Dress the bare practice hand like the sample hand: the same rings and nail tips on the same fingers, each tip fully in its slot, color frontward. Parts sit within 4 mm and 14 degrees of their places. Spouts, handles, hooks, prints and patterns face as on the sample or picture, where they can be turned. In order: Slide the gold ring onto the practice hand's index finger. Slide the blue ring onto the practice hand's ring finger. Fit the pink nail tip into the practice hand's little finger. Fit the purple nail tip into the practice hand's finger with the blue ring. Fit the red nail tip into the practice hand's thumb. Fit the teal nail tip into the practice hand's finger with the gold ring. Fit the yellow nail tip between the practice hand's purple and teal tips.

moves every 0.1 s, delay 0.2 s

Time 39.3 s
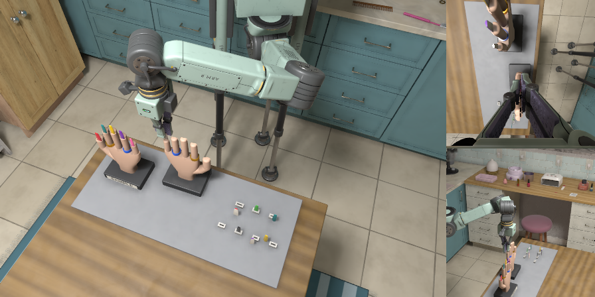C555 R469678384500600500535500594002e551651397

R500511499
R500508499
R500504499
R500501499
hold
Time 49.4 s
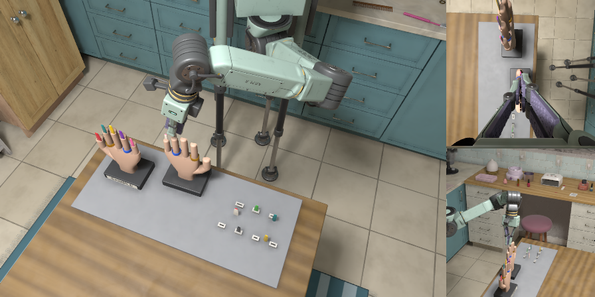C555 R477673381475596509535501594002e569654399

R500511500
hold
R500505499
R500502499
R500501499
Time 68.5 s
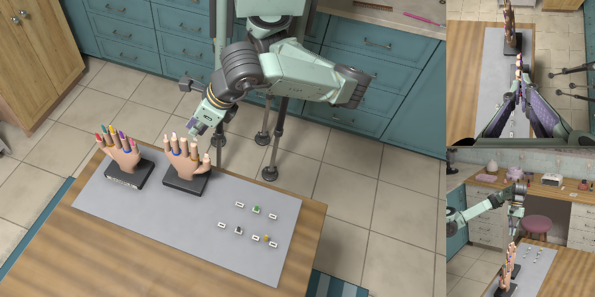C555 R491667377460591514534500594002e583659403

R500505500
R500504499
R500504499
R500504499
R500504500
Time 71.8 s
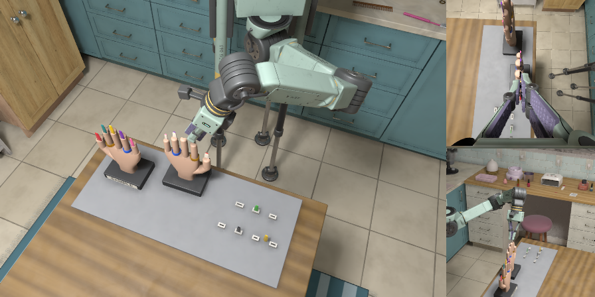C555 R489674377460590514534501594002e584663403

R500505499
R500501499
R500500500
hold
hold
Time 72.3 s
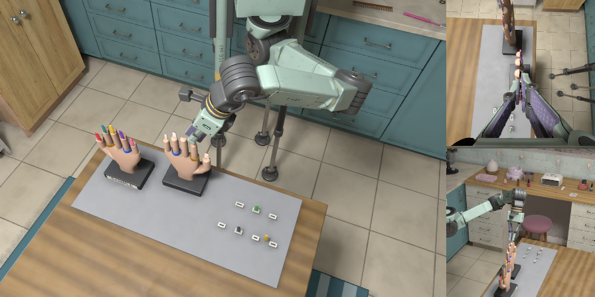C555 R490675377460590515534500594002e585663403

R501500500500500500512
hold
hold
R499500500
hold
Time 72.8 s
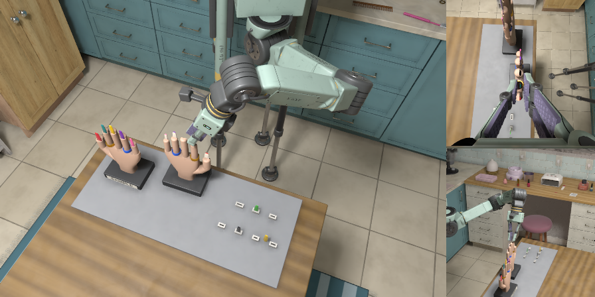C555 R490675377460590514534500594016e585663403

hold
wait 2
R504487496500493496500
R509477491500484493500
R516484484496474489500
R522498477492464487500
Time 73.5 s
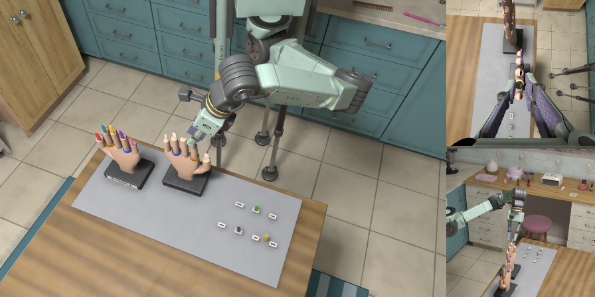C555 R490673376461591513530499595018e584661403

R524510475490460490500e513476521
R524517475488459494500e515495513
R523521476487459499500e517512505
R522523476488458505500e518512506
R522524476492458510500e518507510
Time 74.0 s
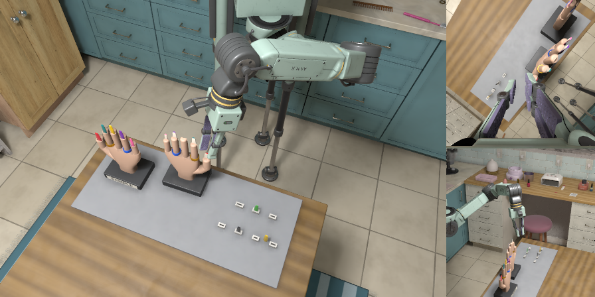C555 R501672365480596481467512594018e588648412

R522525477496459513500e516506510
R522526478500459514500e511508505
R522526479504459514500
R523527479507458511500
R522527479509459508500
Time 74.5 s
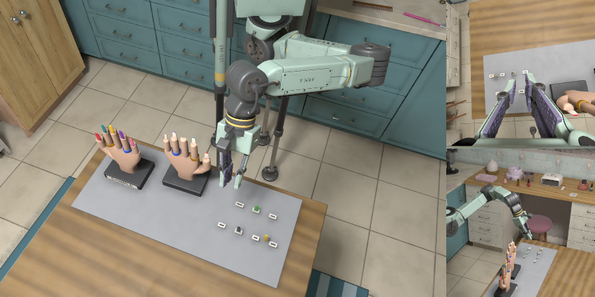C555 R513686351490590458409509540018e597653416

R522527479508457504500
R522525480506457499500
R520522481502460495500
R518520483498465493500
R516517486496471493500
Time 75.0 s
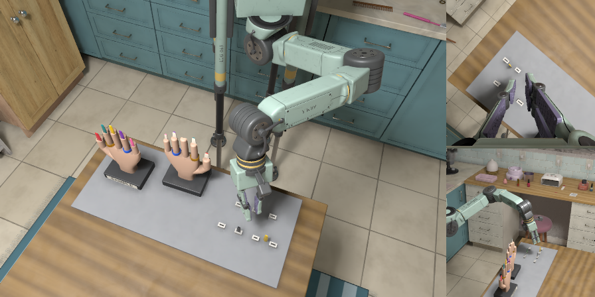C555 R525701340509595471407497462018e592653411

R513514488494476495500
R510510490494484497500
R507507493496490498500
R503504497
R500501500499499499500
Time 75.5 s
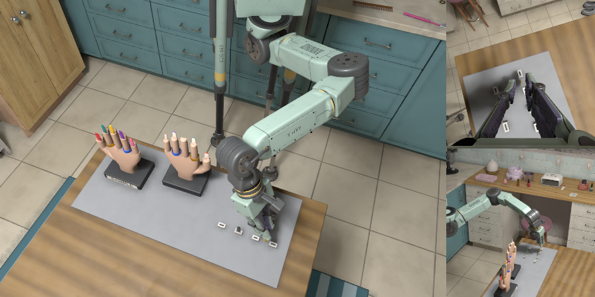C555 R533710332532591475437501422018e583653406

R500500500
hold
R500501500
R500506500500497501500
R500512500500494501500
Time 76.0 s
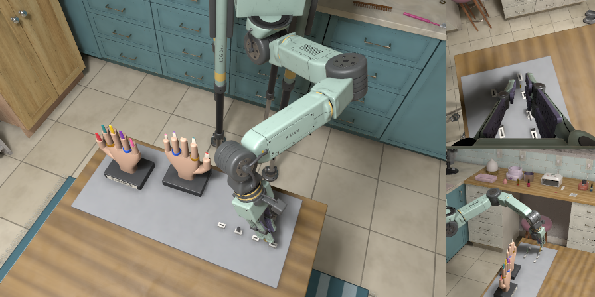C555 R534711331534590475441500419018e582653405

R500514500500495500500
R501512500500497500500
R500509500
R500506500
R500503500
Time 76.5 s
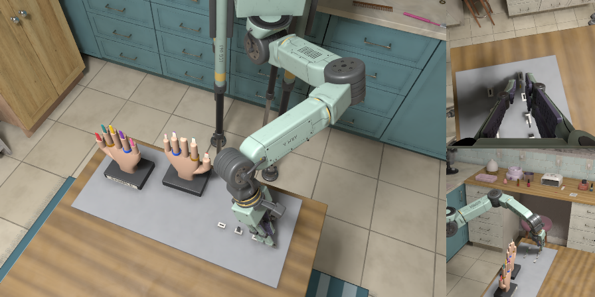C555 R534716331535591477446500416018e581656404

hold
hold
R500500500500500500482
hold
hold
hold
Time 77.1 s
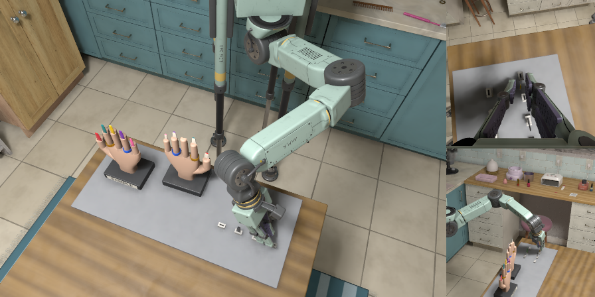C555 R534718331535591477447500415018e581656403

hold
hold
hold
hold
R499493501501502500500
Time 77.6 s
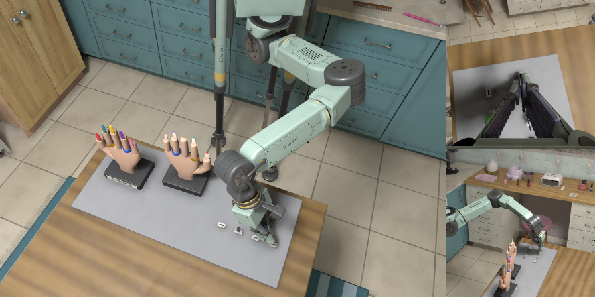C555 R534718331535591477447500415002e581656403

R496479503503507501500
R491469508505517504500e508492508
R485469513507531507500e519496513
R480471517505541508500e525499516
R478473518500544507500
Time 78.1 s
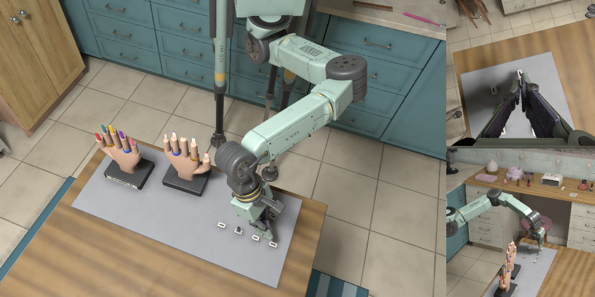C555 R532710333530593477436501423002e583654405

R477475519496544504500
R477476519493543500500
R476475520492543495500
R476475520492543490500
R476475521494543487500
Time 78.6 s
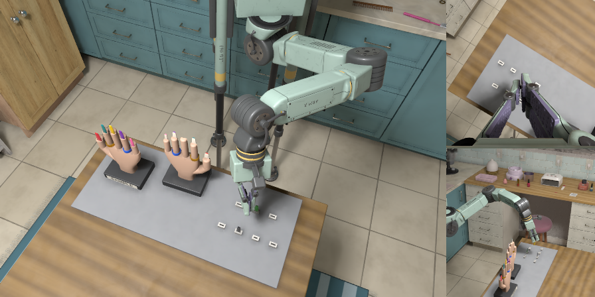C555 R521695343498593463400495493002e596654414

R477475521498542485500
R477475521502542485500e485495490
R476476521507543488500
R477477521510543492500
R478477521512542497500
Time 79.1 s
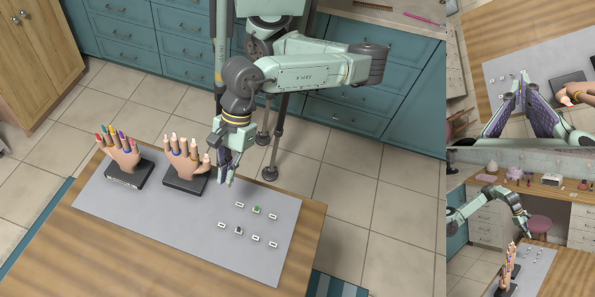C555 R508681355488592462427518566002e594651414

R479478520513542503500
R479479519512540508500
R481481517509536510500
R484484515505529511500e489508491
R488487512503522509500e494501497
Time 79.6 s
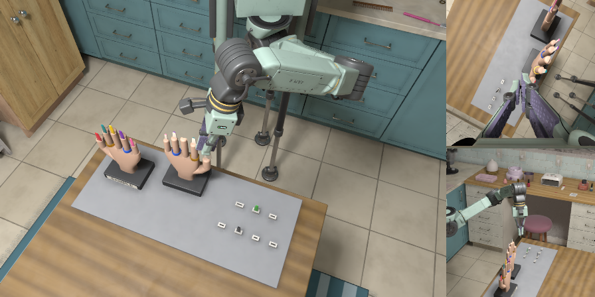C555 R496668366472596498498502600002e582655404

R491490509501514507500e496500498
R494494505499508504500
hold
hold
R500500500
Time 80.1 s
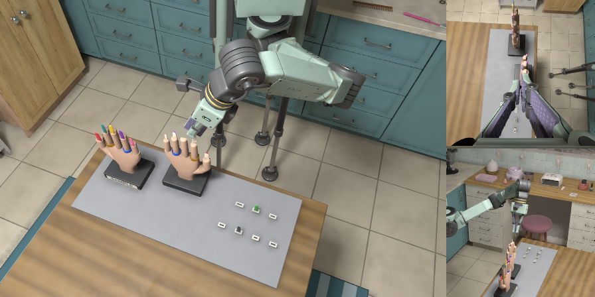C555 R490662372460591515534500594002e578656402

hold
R497501503
R492504509
R488506513
R487507514501499500500
R489508512
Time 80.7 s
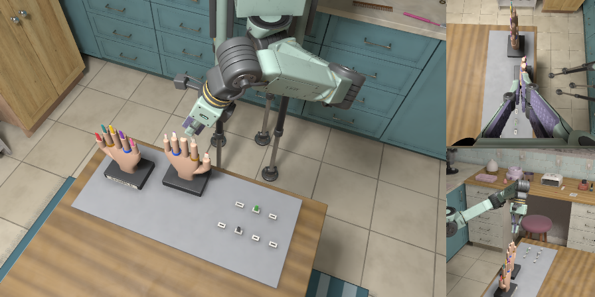C555 R488662374461591514535500594002e578657402

R492510509
R496511505
R499509501
R500507499
R500505499
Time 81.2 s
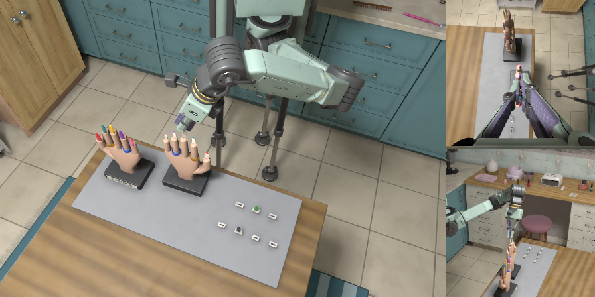C555 R483666379461591515534500594002e578659401

R499503499
R500503499
R500504500
R500505500
hold
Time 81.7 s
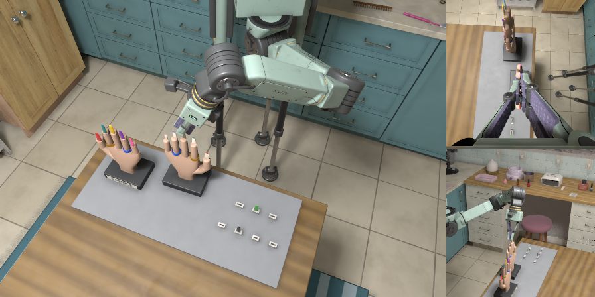C555 R483670379460591515534499594002e578660401

R500504500
hold
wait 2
R500510500
R500516500
R500515500
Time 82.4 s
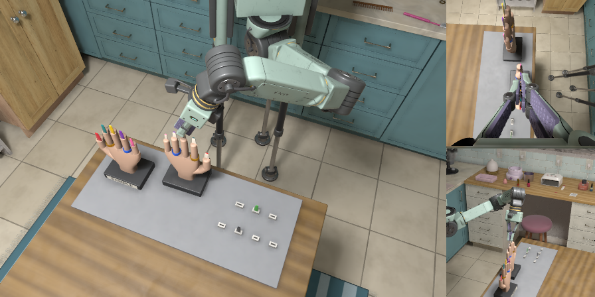C555 R483670379460590515534500594002e579661401

R500511499
R500507499
R500502499
R500501499
hold
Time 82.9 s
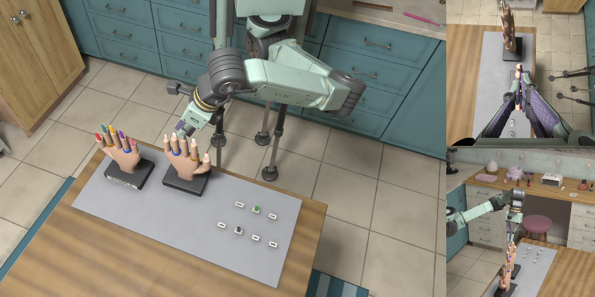C555 R483672379459590515534500594002e580662401

hold
R500501500499500500512
hold
hold
hold
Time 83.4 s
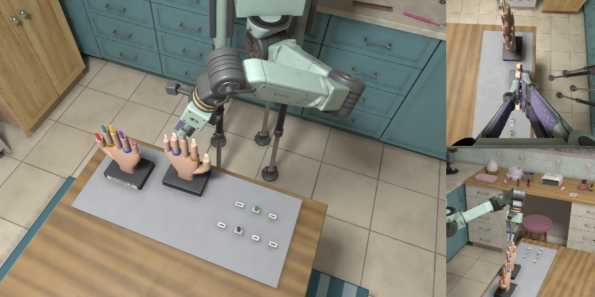C555 R483672379460590514534500594006e579662401

hold
hold
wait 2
R503490504498500499540
R506481510495499497540
R511479519488498495540
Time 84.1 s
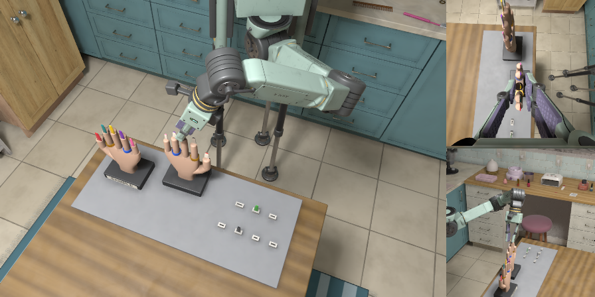C555 R483672379460591514534500594018e579662401

R516483526483497493535
R518487528482497492500
R516490525484497493500
R514492522485497494500
R512493520487498495500
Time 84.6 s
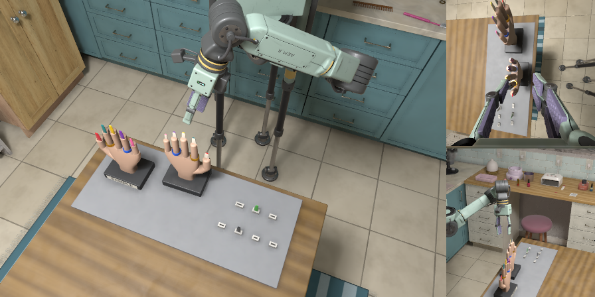C555 R490663390469595491531519593051e586649409

R510494516490499496500
R508495513492499496500
R506497510495499497500
R504498507497499498500
R503499503
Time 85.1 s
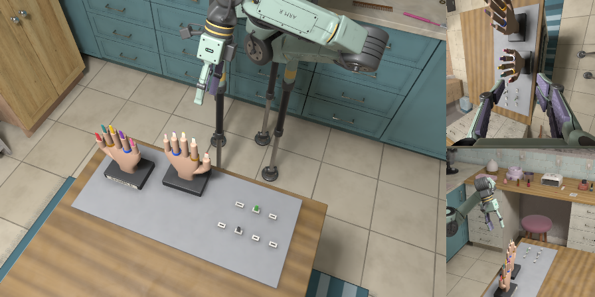C555 R496659400478592467530538587060e591641418

R501499501
hold
hold
hold
hold
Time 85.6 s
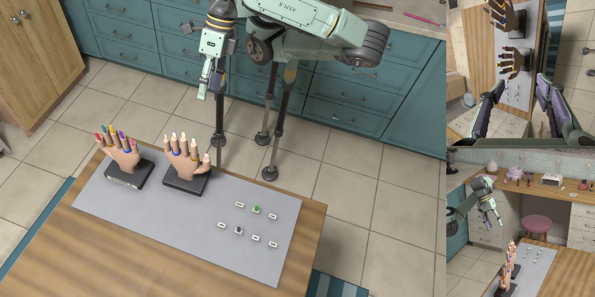C555 R497658401480591465530540587060e592640420

hold
hold
hold
hold
hold
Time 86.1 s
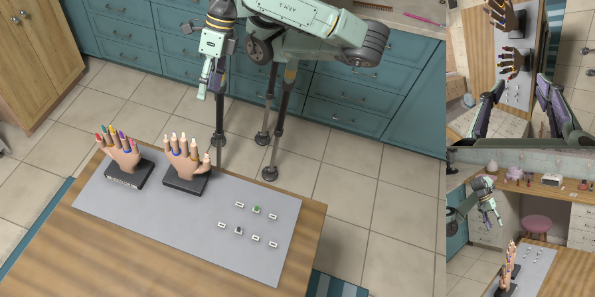C555 R497658402480591465530540587060e592640420

done
